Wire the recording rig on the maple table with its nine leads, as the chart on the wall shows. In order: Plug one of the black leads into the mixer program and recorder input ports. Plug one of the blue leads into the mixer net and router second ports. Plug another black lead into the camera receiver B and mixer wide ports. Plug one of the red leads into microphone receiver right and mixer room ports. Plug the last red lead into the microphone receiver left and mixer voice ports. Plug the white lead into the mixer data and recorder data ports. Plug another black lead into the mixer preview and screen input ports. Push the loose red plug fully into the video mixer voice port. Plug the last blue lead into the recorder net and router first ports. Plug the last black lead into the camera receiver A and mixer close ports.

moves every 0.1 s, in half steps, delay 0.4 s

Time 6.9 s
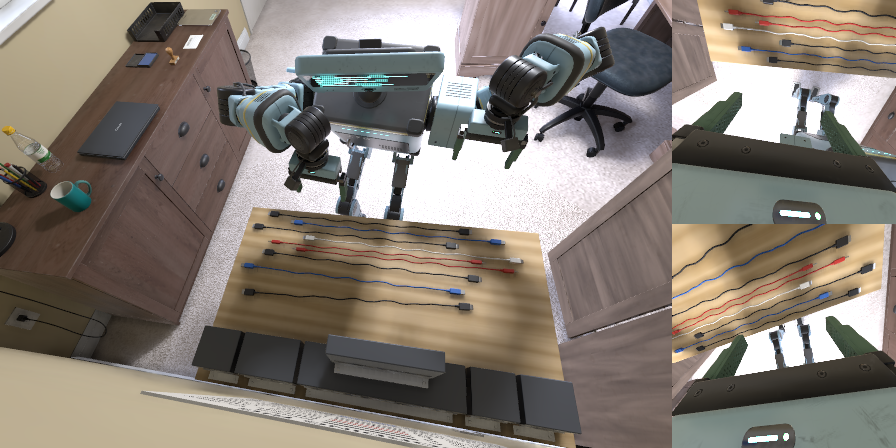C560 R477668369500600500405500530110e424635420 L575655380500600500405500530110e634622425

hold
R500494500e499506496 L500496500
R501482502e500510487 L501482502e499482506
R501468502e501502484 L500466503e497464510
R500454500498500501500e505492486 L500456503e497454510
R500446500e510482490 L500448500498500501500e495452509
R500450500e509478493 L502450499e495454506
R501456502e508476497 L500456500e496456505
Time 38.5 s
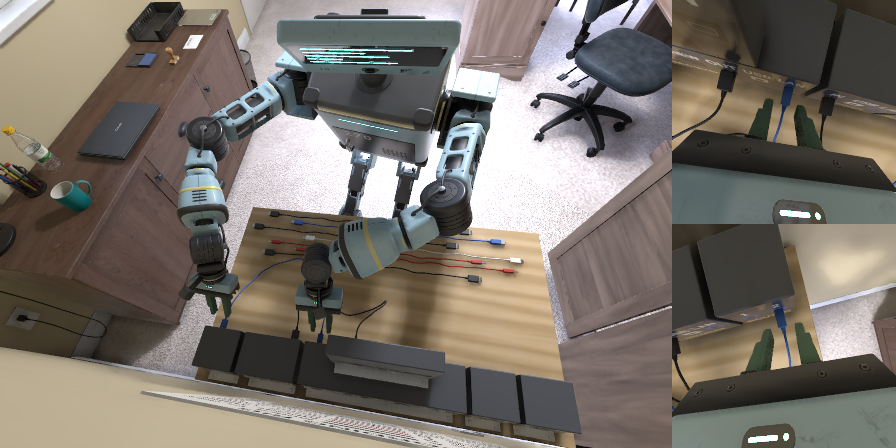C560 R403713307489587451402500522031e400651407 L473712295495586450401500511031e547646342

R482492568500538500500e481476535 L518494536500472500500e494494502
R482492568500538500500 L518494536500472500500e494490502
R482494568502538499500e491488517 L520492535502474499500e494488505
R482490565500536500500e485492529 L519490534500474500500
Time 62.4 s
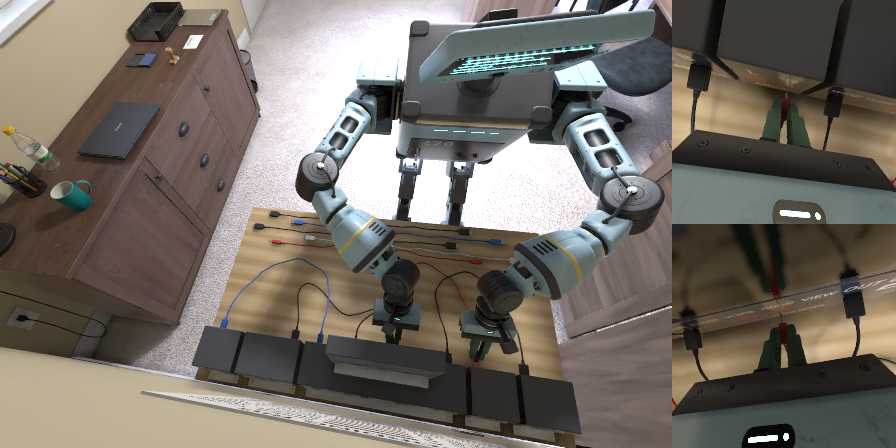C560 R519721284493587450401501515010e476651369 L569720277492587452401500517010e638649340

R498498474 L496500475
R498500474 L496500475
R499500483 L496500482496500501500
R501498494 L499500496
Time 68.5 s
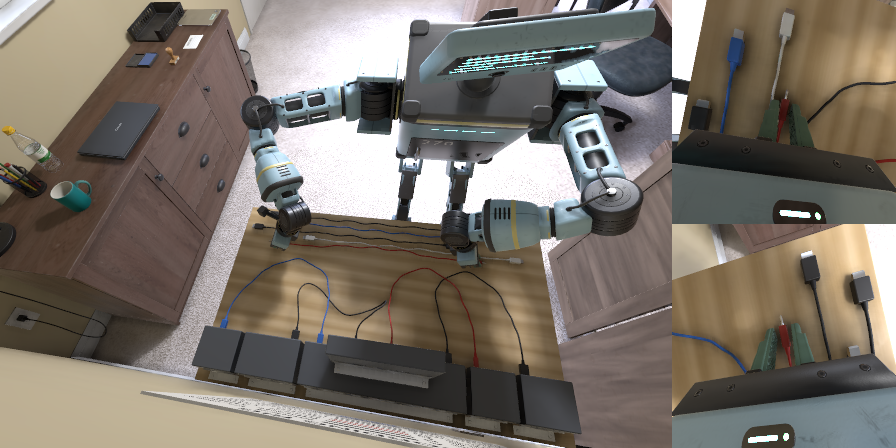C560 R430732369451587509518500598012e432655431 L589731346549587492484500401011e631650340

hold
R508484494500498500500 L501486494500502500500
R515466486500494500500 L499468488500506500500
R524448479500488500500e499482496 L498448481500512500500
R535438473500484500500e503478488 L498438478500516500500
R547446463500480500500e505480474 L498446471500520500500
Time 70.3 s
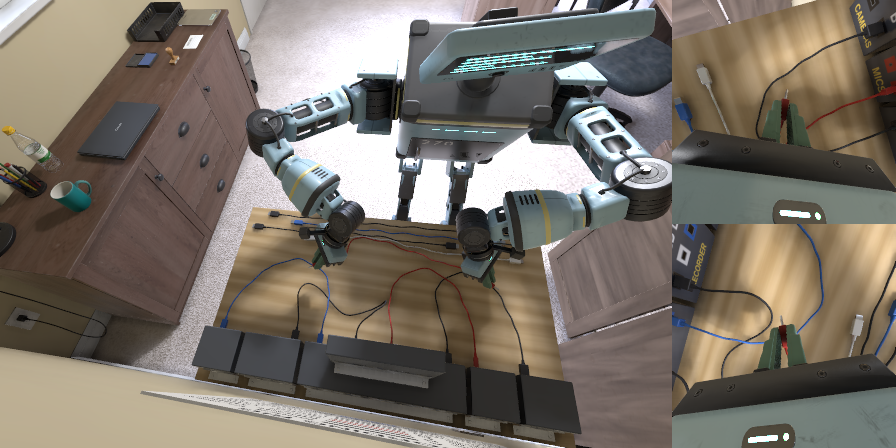C560 R473713335456587479457500590010e445643399 L586712320536587465430500429010e638637342

R586498438499466498500 L493496452500534500500
R586498438500464500500e553496451 L493496452500534500500
R586498438500464500500e556494454 L493498452500534500500
R585500439499464498500 L492500451498536501500
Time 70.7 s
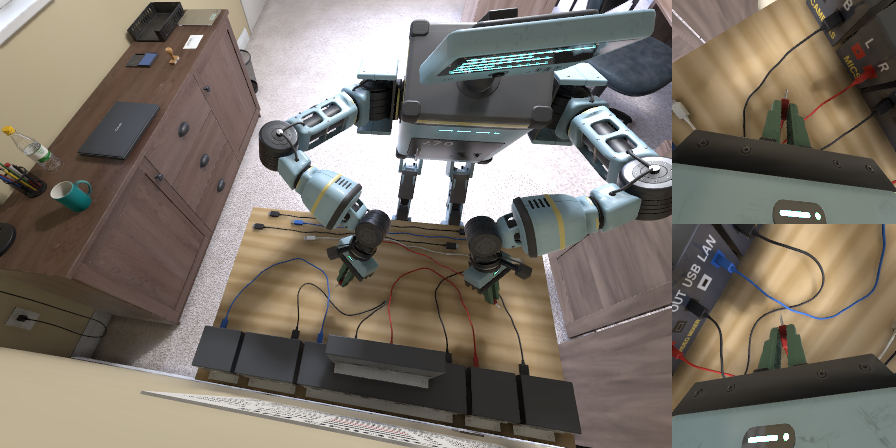C560 R490712323462587469437500578010e453643389 L585711310527587458416500446010e641637342

R583502441499466498500 L493502452498534501500
R572502446500470500500 L492502458500530500500
R560502453500472500500 L495504464500526500500
R552508457499474498500 L494508466500524500500
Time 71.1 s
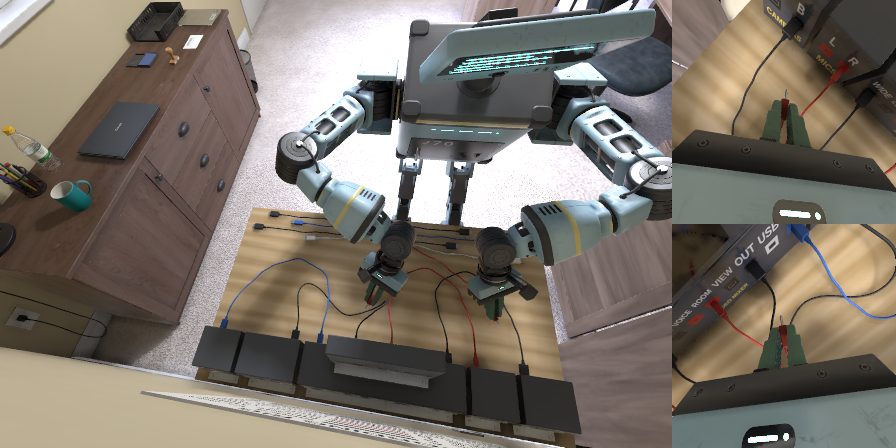C560 R511712308473587459417500555010e468643376 L583710298513587452404500473010e646638342

R548512458499474498500 L494514466500524500500
R538524458500474500500 L495524464500526500500
R529532459500474500500 L495534464500526500500e500520497
R521530466499478498500 L492532471500520500500
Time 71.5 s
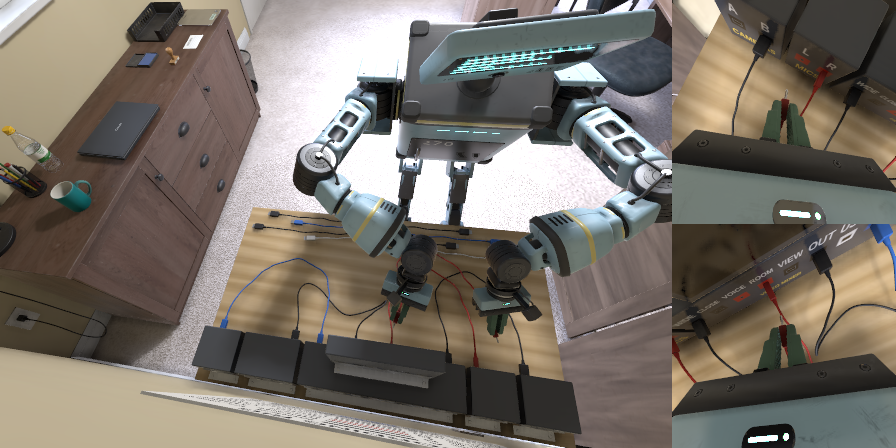C560 R524713298481587455408500538010e476644370 L581711290504587450400500492010e648639342

R513522475499486498500 L494522479500514500500
R506512488500492500500 L497510490
hold
hold
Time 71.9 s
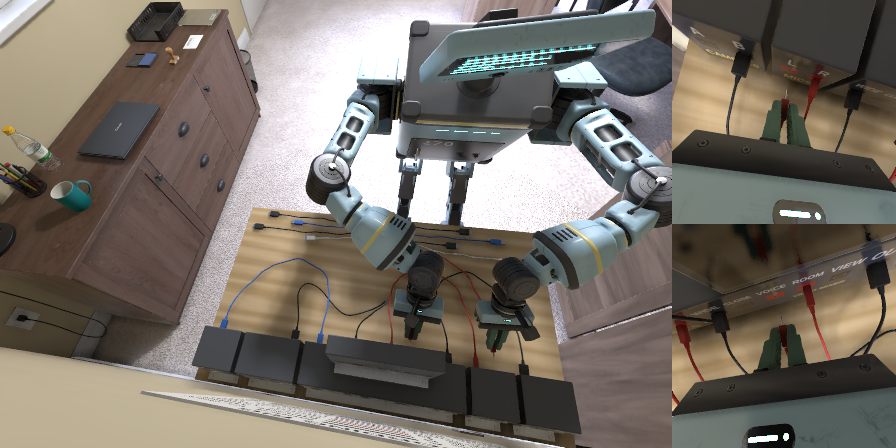C560 R533719288492588452402500518010e484650366 L579718281494587451401500512010e648644341

R491500495 L505502491500502500500
R483500488 L510502480501504502500
R486502485 L507502479
R495500486 L502500486
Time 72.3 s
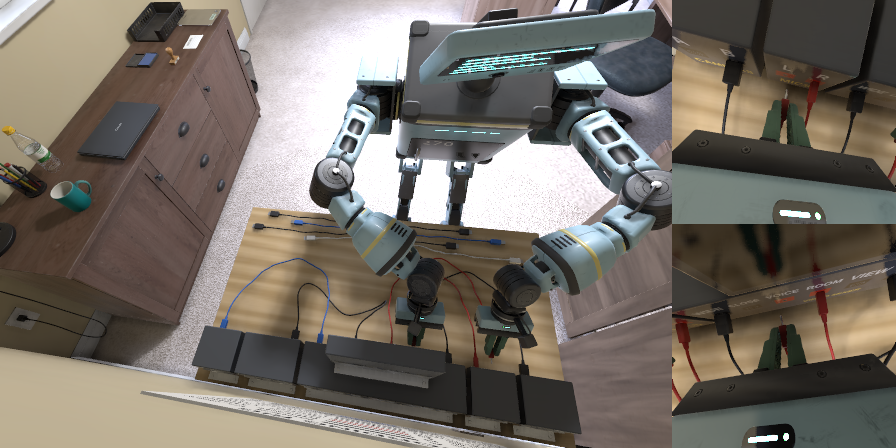C560 R533721286494588452401500514010e485652365 L579719280492587451401500515010e648646341

R499500486 L497500487
R498500484 L496500485
R498500484 L498500484
R498500481 L498500481
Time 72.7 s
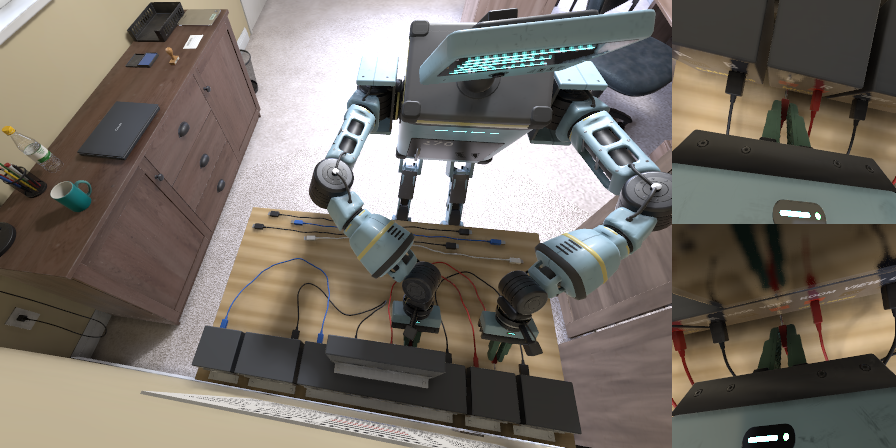C560 R531721283493588452401500514010e485652365 L580719276491587452401499517010e648647341

R498498474 L497500477
R498496474 L496500475
R497496480 L497500480
R499496483494500499500
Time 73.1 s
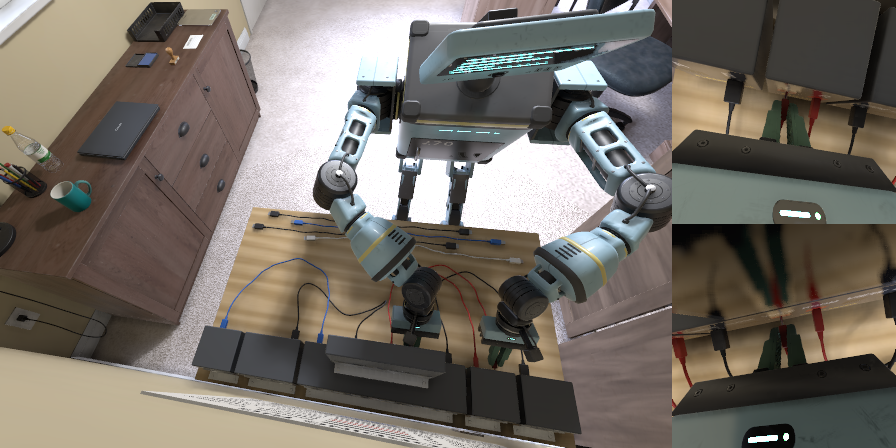C560 R530721280493588453401500514010e487654364 L580719273491587452401499517010e646648340

R499496493 L499500496
R501496502 L501500507
R501496504 L500500510
hold
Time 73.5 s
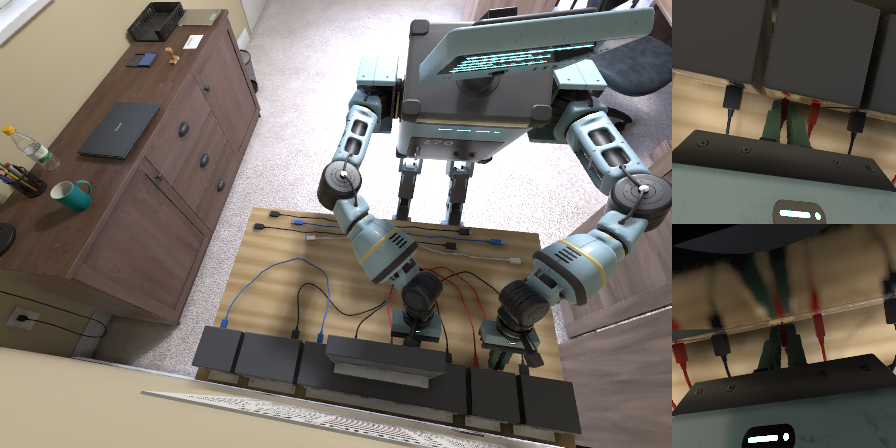C560 R530721279493589454401500515010e489655364 L580719272491588453401499517010e644649340

hold
R501496502500500500517 L501498507502502499517
hold
hold
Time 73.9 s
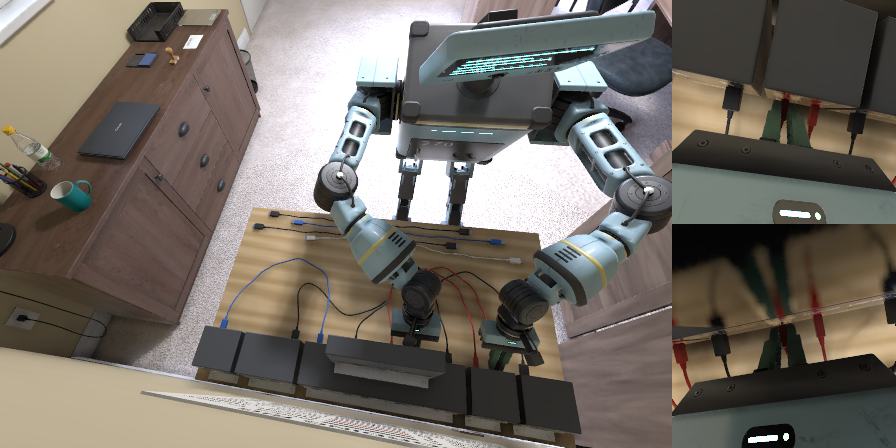C560 R530722279493588452401500515010e487654364 L580719272491587451401499517010e646648340

hold
R498498501 L501498502
R501482512 L501482512
R502462526498502501500 L507462522500496500500
R503454546498512501500e480456510 L534454537498486501500
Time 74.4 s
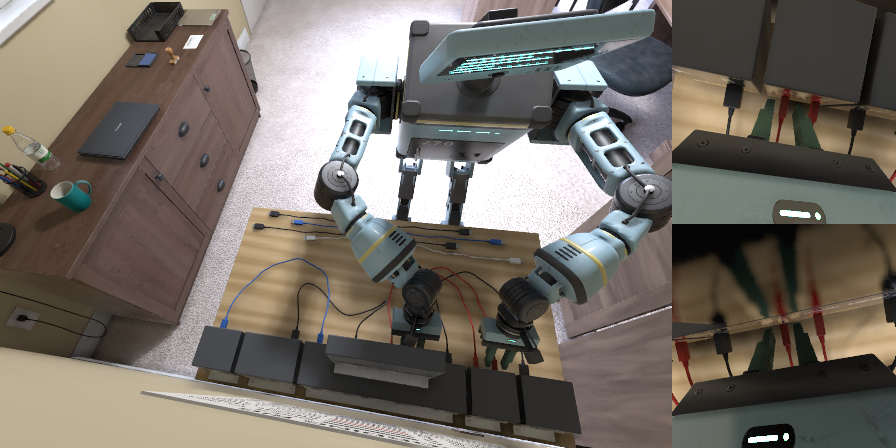C560 R530721280493588452401501515027e487654365 L580719273491587451402499518027e646648340

R504456563500526500500 L560458547500476500500
R503468569500534500500 L578472548500468500500
R502482567500536500500 L583484545500464500500e556472520
R499490564501538502500 L584492543502462499500e552476521
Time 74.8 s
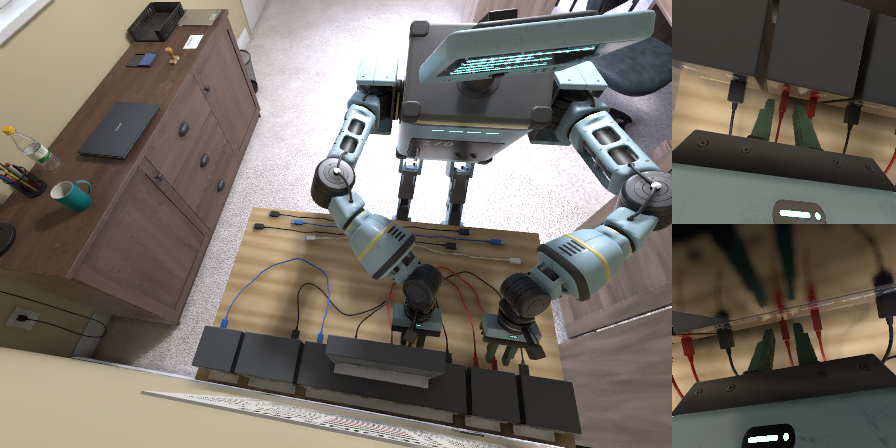C560 R531717282493587452401500515027e485651365 L580715275491587451401499517027e648645341

R499492564503538500500 L584494543502462499500e553482522
R502492564500538500500 L586496542500462500500
R502490564500538500500 L586494542500462500500
R503490566500538500500 L584494543502462499500
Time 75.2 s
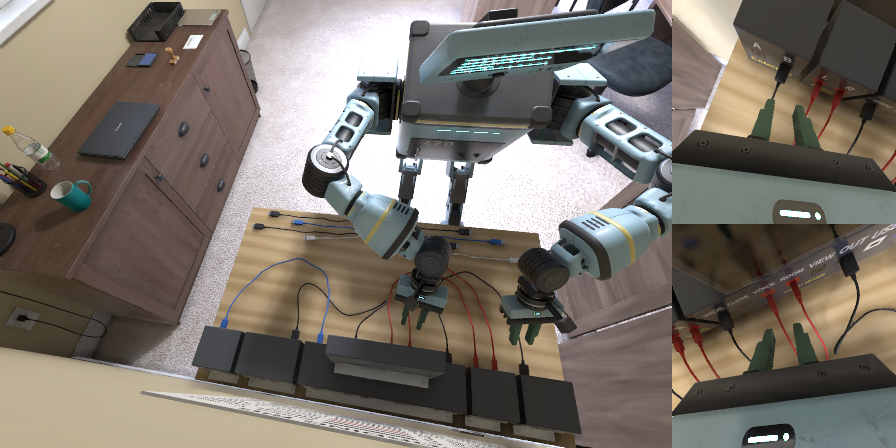C560 R531709298480587454409501540027e482641368 L598708287504586450400499491027e664636346

R501490563501536502500 L580496541502464499500
R501494550501528502500 L567496534502470499500
R503496536500520500500 L547496524502480499500
R502498519500512500500 L524500512500490500500
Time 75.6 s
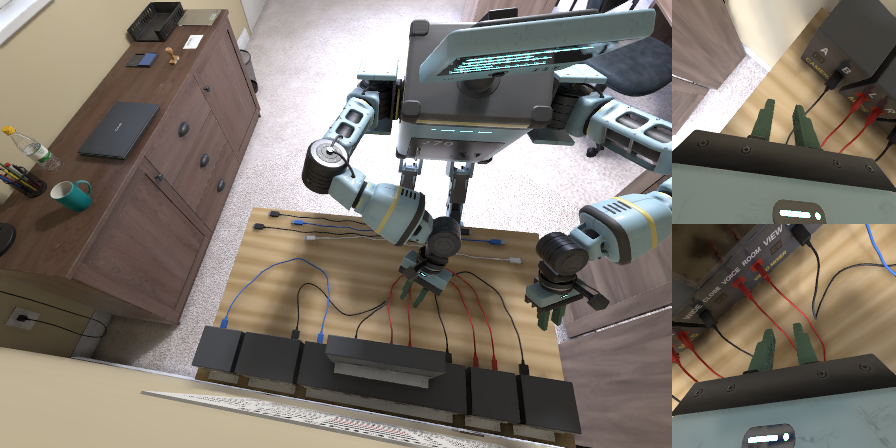C560 R532707311470587461422501562027e482639368 L615707295516586452406499466027e673635350

R499500506 L508500504500496500500
L500500500
hold
hold
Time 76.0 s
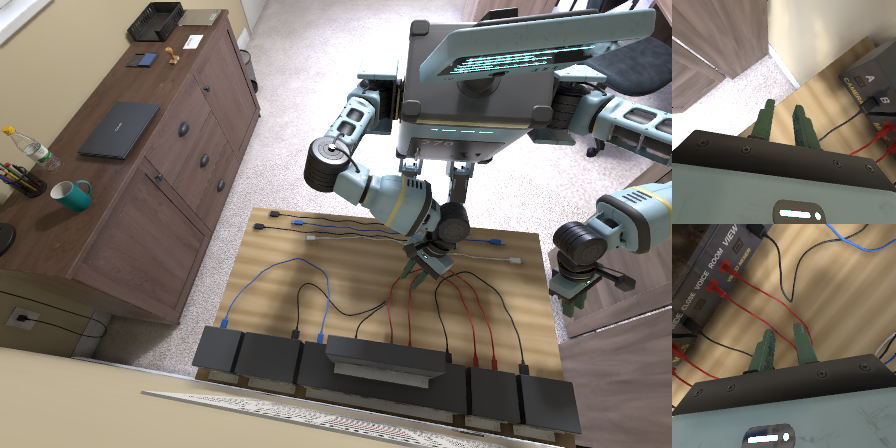C560 R532705322462587468437501578027e484638368 L629705302526587458415499447027e682635355

hold
B500499500
B500496500
B500492501
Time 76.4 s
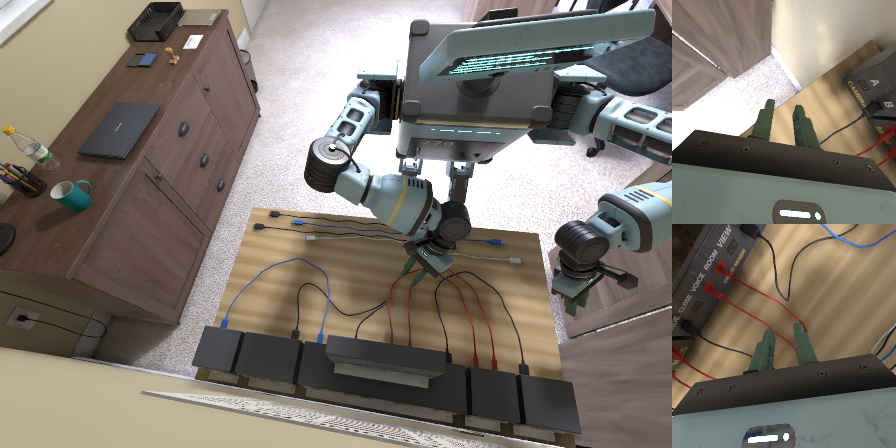C560 R532705323461587469439501579027e484638368 L630706303527587458416499445027e683635355

B500488502
B499485502
B499481503
B499477503
B499474504
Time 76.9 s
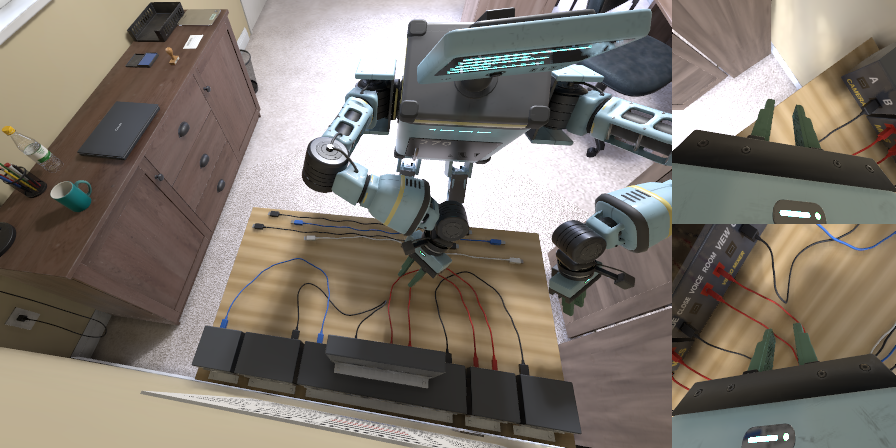C560 R530705323461587469438501579027e482638368 L628706303527587458416499445027e681635356

B499472504
B499469504
B499467504
B499466505
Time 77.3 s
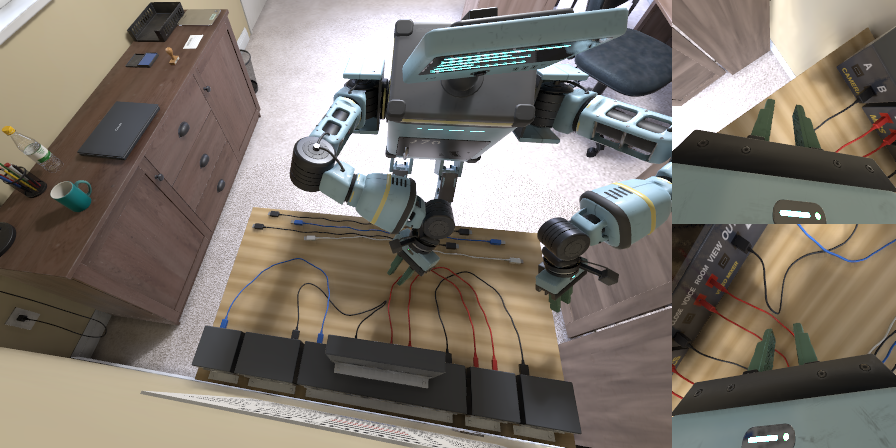C560 R522705325461587469438501578027e475638369 L621706305527587458417499444027e674635358

B499464505
B499463505
B499463505
B499463506
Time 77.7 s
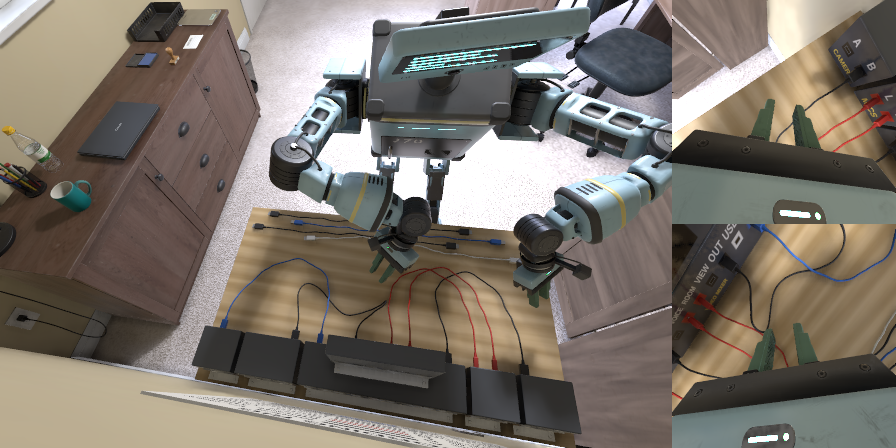C560 R508705327462587468436501577027e459638370 L607706309528587459418499443027e659635363

B499463506
B499464505
B499465504
B499467504
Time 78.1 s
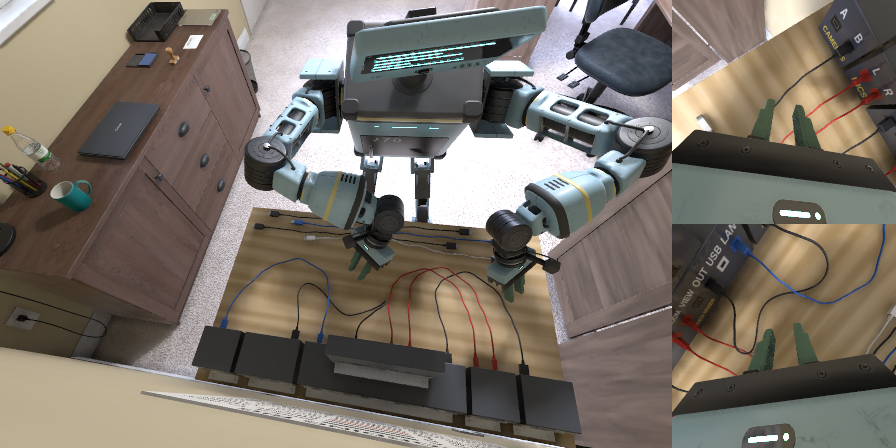C560 R494705329463587467435501576027e444638371 L593706312528587459419499442027e644635367

B499469505
B499471504
B499474504
B499477503
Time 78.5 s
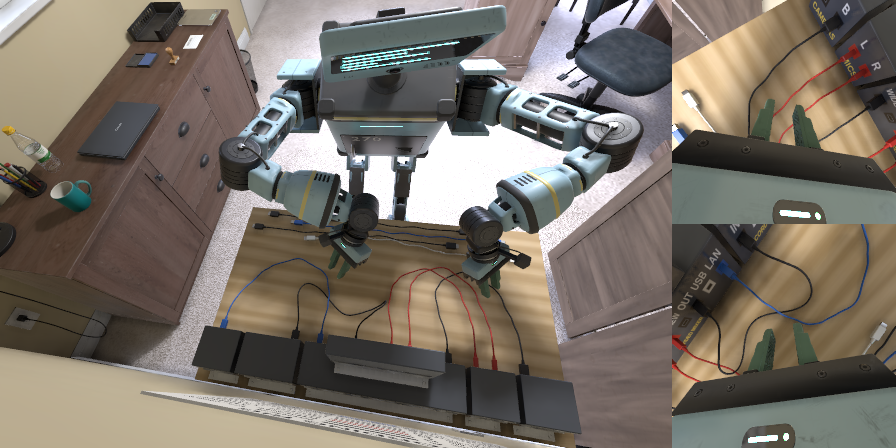C560 R480705330463587467434501575027e430638372 L580705316529587460420499441027e630635371

B499480503
B500484502
B500488502
B500492501
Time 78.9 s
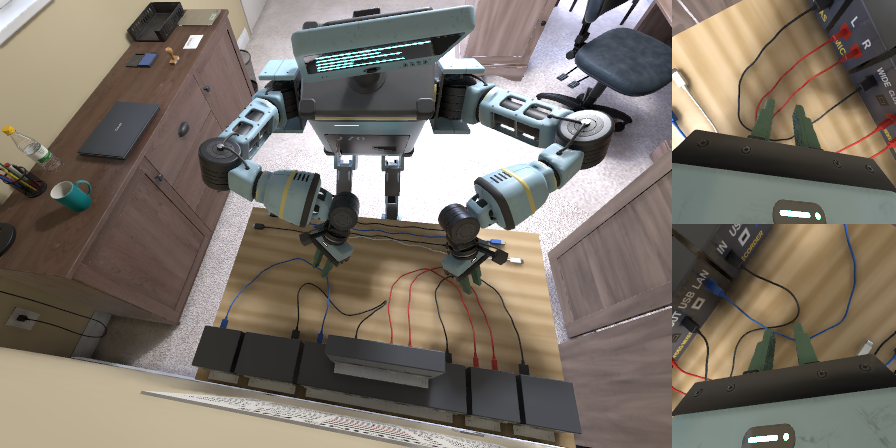C560 R471705331463587466433501574027e422638373 L571705318530587460420499440027e621635373

B500496501
hold
hold
hold
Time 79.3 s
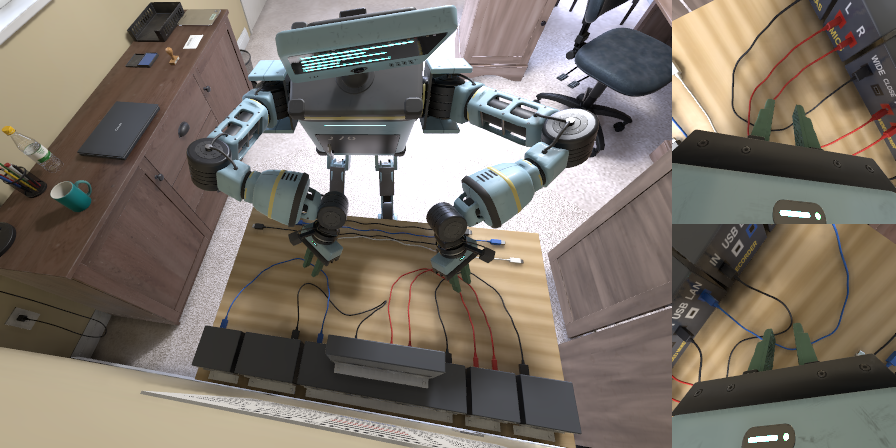C560 R466706332464587466433501574027e415638373 L565706319530587460421499439027e614635375

hold
hold
R500506513500508500500 L515504509500494500500
R498512527500516500500 L533512520500486500500
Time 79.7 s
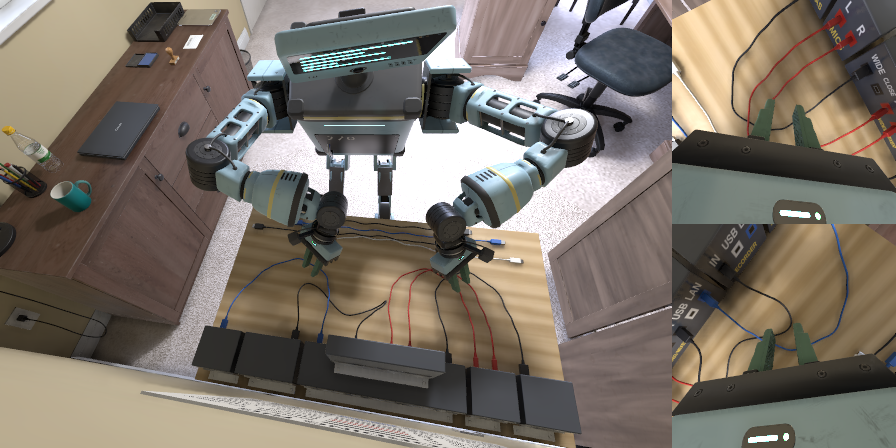C560 R466705332464587466433501574027e414638373 L565706319530587460421499439027e614635375

R498518542500522500500 L552518531500476500500
R499522554500530500500 L563522539500470500500
R498526560501534502500 L569522543500468500500
R498526560501532502500 L570524544502468499500
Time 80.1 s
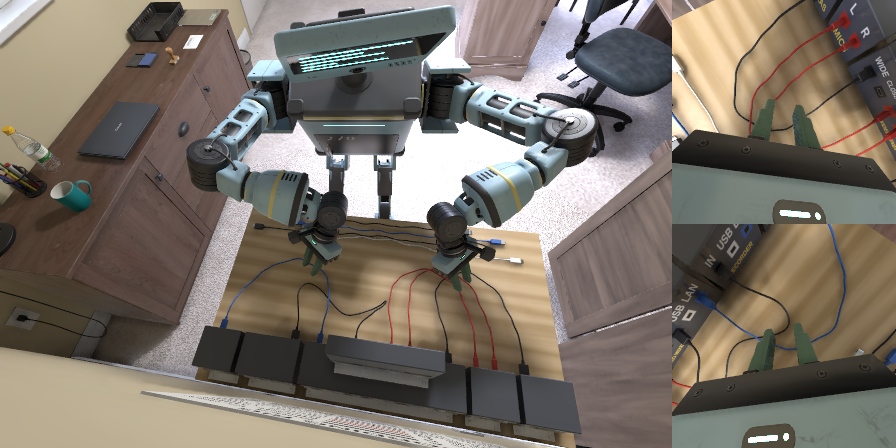C560 R465707335462587468437501578027e415638373 L568707321532587462424499435027e616636377

R500526558500532500500e514510495 L568524546502468499500
R500526558500534500500e519490495 L567524544499468498500
R498524560500534500500e518494496 L567522544499468498500e539532541
R498524560500534500500 L570524544502468499500e539534543
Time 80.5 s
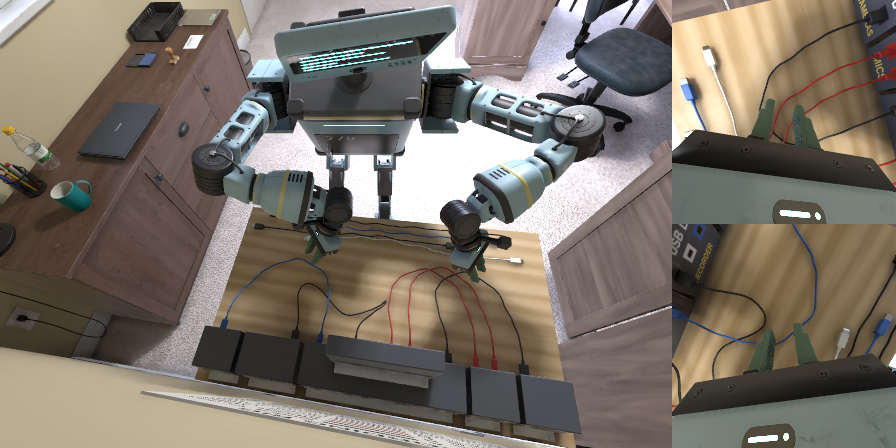C560 R465711346456587477455500589027e416641372 L581711329539587469439499421027e622639382

R500526558501532502500 L570524544502468499500e533522545
R500524556501532502500 L564522544502468499500
R498520547502526499500 L553518535500474500500
R500514533502518499500 L537512525500482500500
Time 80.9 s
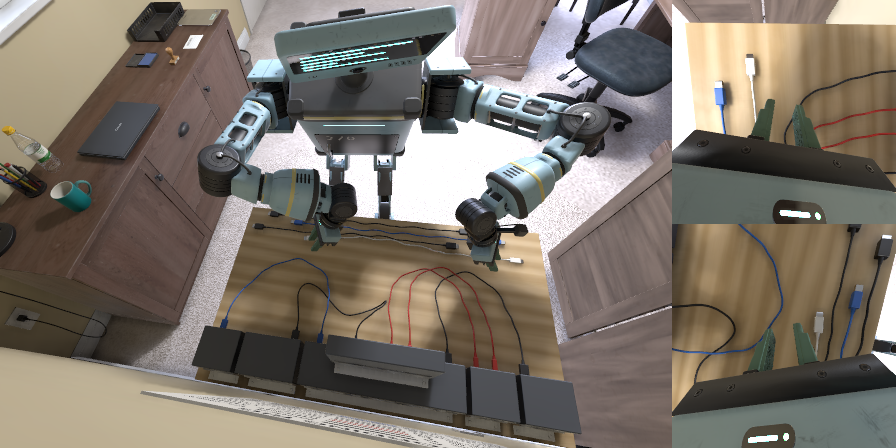C560 R465717359452587489479501598027e419641371 L597716338546587480460499408027e631644390

R501508517500510500500 L518506514
L505502504
hold
L500500500500498500500
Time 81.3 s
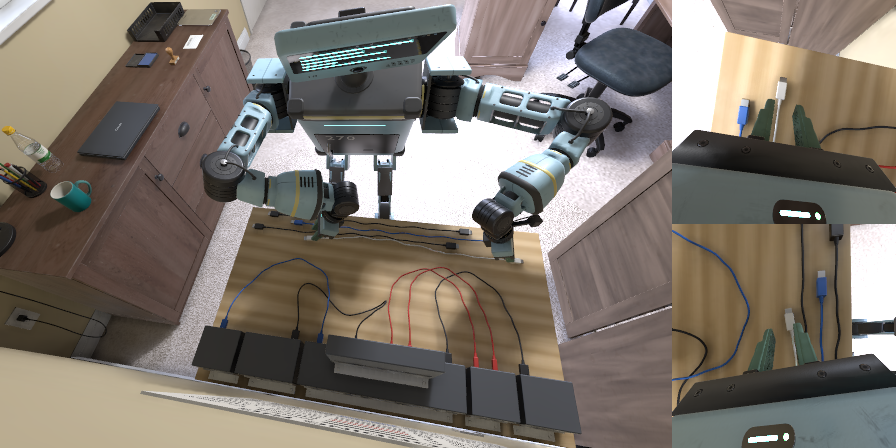C560 R465722370450587500500500600027e420646370 L610721347549587490481500402027e637649399

hold
hold
R493508501 L508508497
R486518501 L515518493
R482526499e491508502 L521526491e502518503
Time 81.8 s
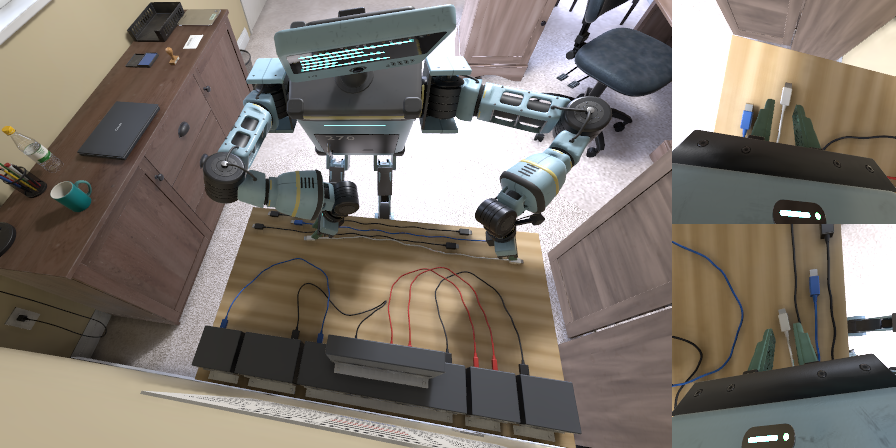C560 R465722371450587501503500600027e420647370 L611721348549587492484500401027e638650401

R482530499e488512501 L521530491
R489526499e493518501 L516528495
R493522501 L508522497499502498500
R496518501 L504518499
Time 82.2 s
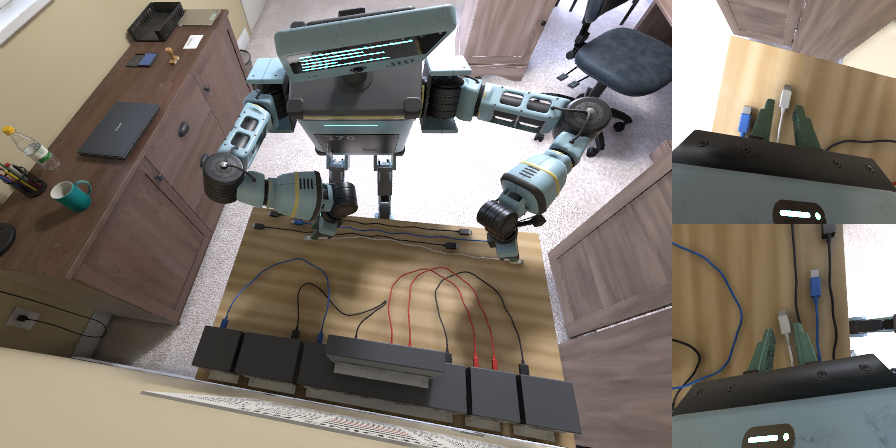C560 R463725371450587501503500600027e419648370 L613724347549587492484500401027e639651402

R497514500 L503514500
R499508498
R500502500
hold
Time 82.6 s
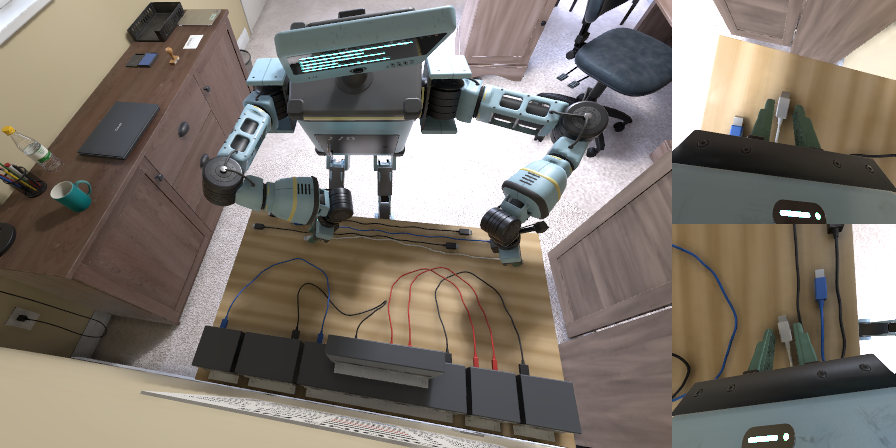C560 R460731371450587501503500600027e417651370 L616730345549586491483500401027e639653401

R500500500500500500473 L500500500500500500473
R500500500
hold
hold
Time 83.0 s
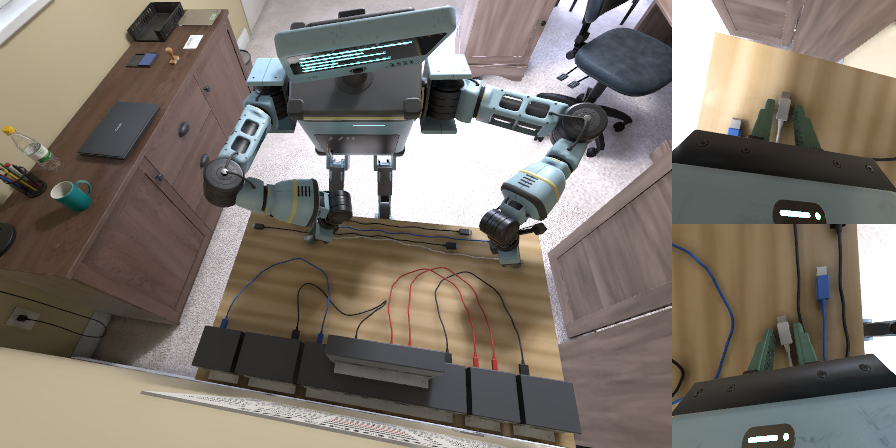C560 R460732371450587501503500600027e417652370 L616731345550586491483500401027e639654401

hold
hold
R499484496500496500500 L490486497500502500500
R497466490500492500500 L480468490500506500500
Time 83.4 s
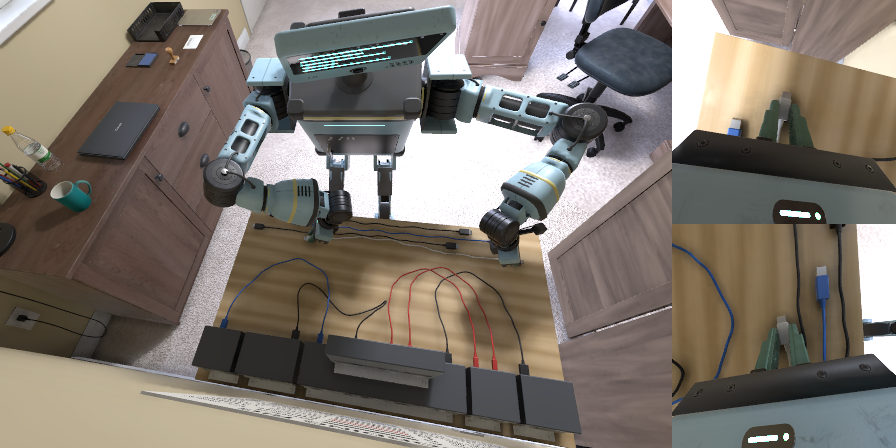C560 R460732371450587501503500600015e417652370 L616731345550586491483500401015e639654401

R496450482500490500500 L468448485500510500500
R494440476500488500500 L455438482500514500500
R492448471500484500500 L442448477502518499500
R492464463501480502500 L431464473502522499500
R490476457501476502500 L420476469500526500500e465478449
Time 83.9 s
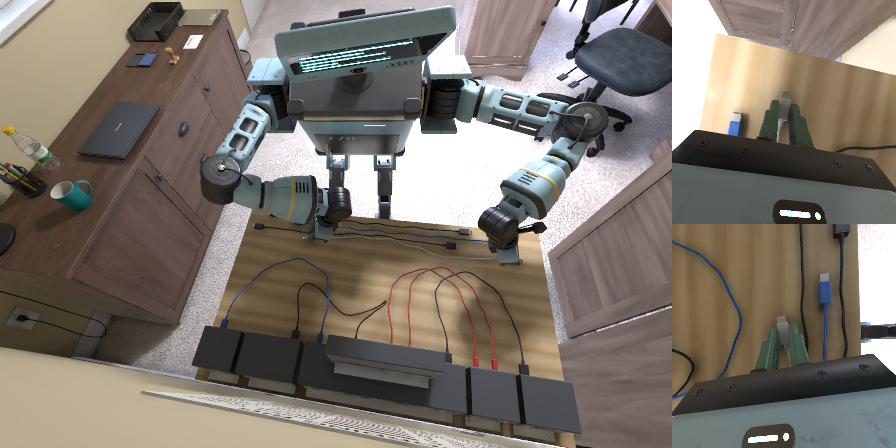C560 R460727370450587499499500600015e416650370 L613726344549586490480500402015e638653401

R490482455500474500500 L413484466501528502500e457478445
R489486453500474500500 L407488466501528502500e453480443
R489490450500474500500 L403490464500530500500e447486442
R489492447499472498500 L401490463498530501500e440488443
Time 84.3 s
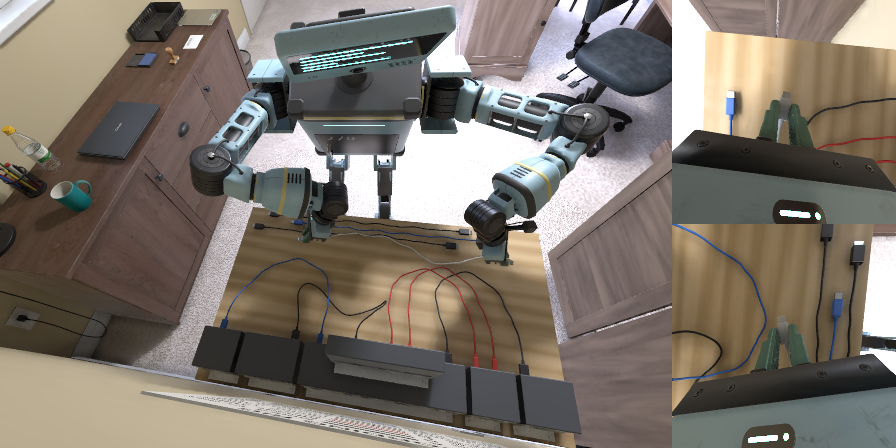C560 R458716361451587492483500598015e413641372 L597715338547586481463500407015e632647391

R488494449499472498500 L401494463498530501500e438488447
R489494450500472500500 L401494463500532500500
R490496452500470500500 L399498465500532500500
R491498449500470500500 L401498463500530500500
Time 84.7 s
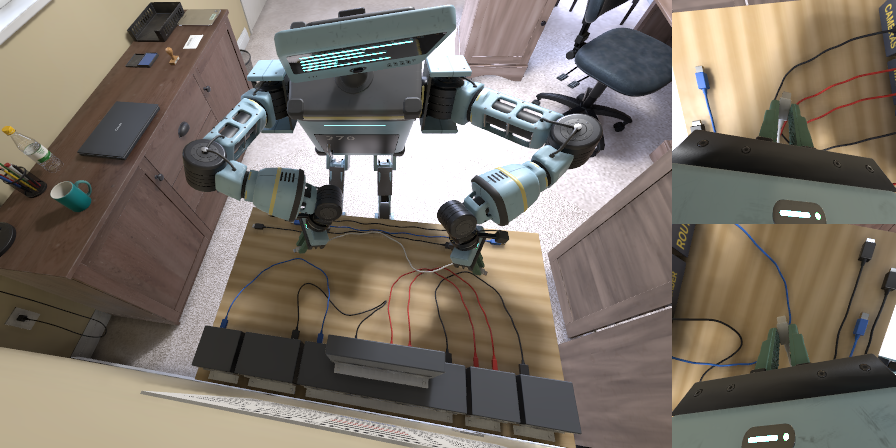C560 R456714352453587483465500594015e411639374 L579713332543586473445501416015e623644381

R491498449500472500500 L401496463500530500500
R491496449499472498500 L399496465500532503500
R490496452499472498500e485490509 L399496465498532501500
R490498452500472500500e488494507 L399498465498532501500e429494474
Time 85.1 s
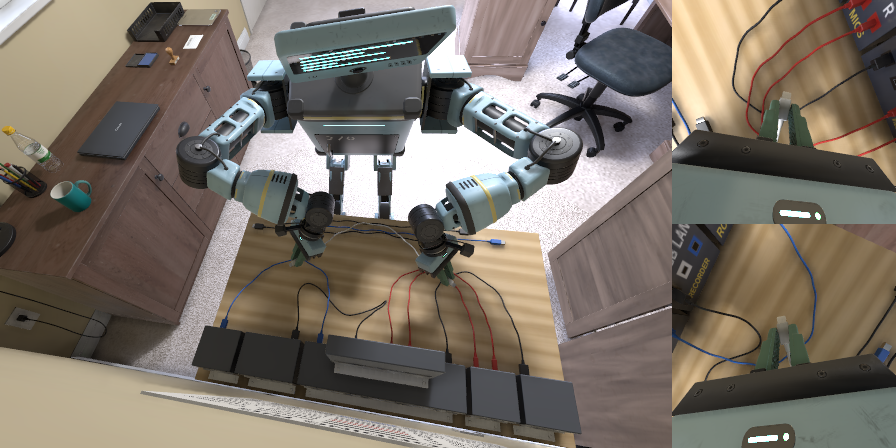C560 R453713340458587473445500584015e407638375 L556712324535586463427501432015e609643370

R492496451500472500500 L399498465500532500500e427498478
R491498449500472500500 L399498465500530500500e427504481
R491500449499470498500 L400500466500532500500
R492502451499470498500 L402500465498532501500
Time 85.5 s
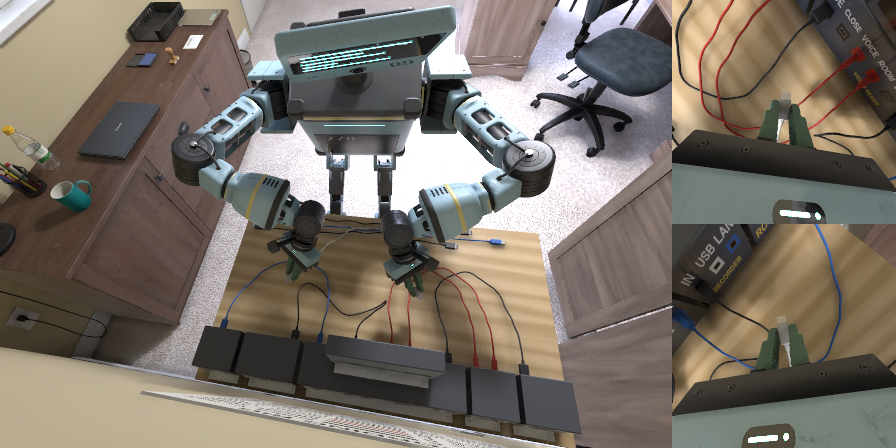C560 R451712328466587464426500568015e403637377 L531711315524586455411501454015e589643361

R492502451500472500500 L405500465498532501500
R491504456500476500500 L418504470498528501500
R495506464499478498500 L434506473500522500500
R497508467497480500500 L442508474500522500500
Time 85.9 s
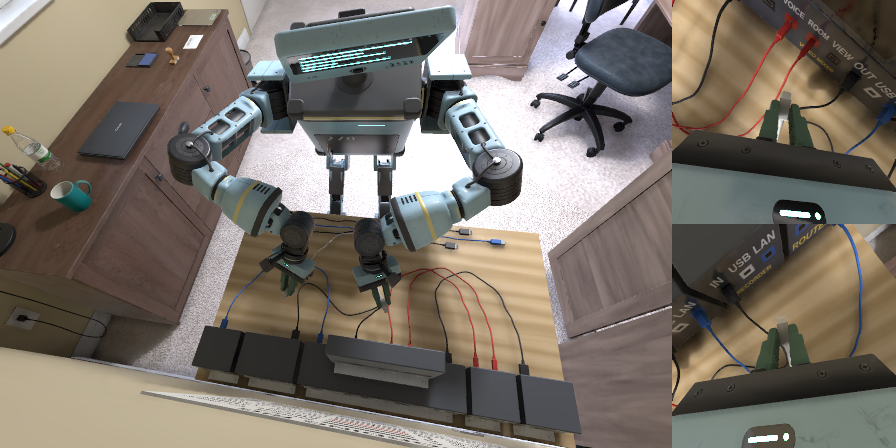C560 R449712317475587457413500550015e400639379 L509711308513586451403501476015e573644357

R496512465498480501500 L444514473498524501500
R495524464500478500500 L451526470498524501500
R495534464500478500500 L461532469500524500500
R497530470500482500500 L470530475500520500500
